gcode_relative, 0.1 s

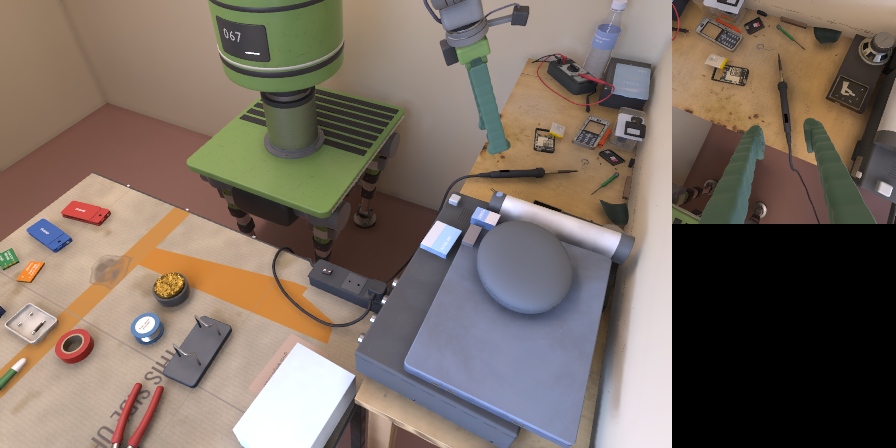R 221 625 225, -20 34 -92, 88 48 -1, 60. Camera 1035 729 783, -59 -35 -73, -47 88 -4

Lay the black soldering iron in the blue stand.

G91 G1 X-5.5 Y11.4 Z-11.5
